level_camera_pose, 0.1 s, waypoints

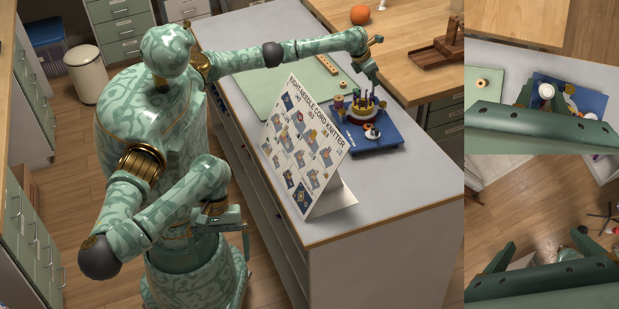R -145 957 690, -1 91 -42, -100 -1 -1, 110. L 386 1101 1528, 39 92 9, 25 -1 -97, 32. Base. Camera 1241, -8 68 73, 99 12 0
R464739423499591458400499499110 L596775632539592509525499403032 B500500500

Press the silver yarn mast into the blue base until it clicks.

L596771632538592510525500403032
